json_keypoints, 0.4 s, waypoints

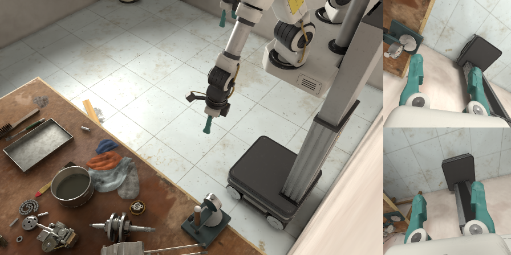R 395 75 1142, 0 0 -100, 0 -100 0, 72. L 129 518 1071, 6 8 -99, 27 -96 -6, 72. Camera -277 1090 1887, 42 -48 -77, -76 -65 0
{"right": {"points": [395.1, 75.1, 1261.7, 394.8, 120.8, 1141.6, 394.8, 28.8, 1141.8]}, "left": {"points": [121.2, 508.1, 1190.6, 141.1, 473.5, 1068.5, 116.2, 561.9, 1074.0]}}

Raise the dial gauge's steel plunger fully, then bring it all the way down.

{"right": {"points": [395.1, 75.0, 1261.7, 395.0, 120.8, 1141.6, 395.0, 28.8, 1141.7]}, "left": {"points": [64.0, 506.4, 1163.1, 99.5, 499.7, 1042.2, 53.6, 562.3, 1050.4]}}
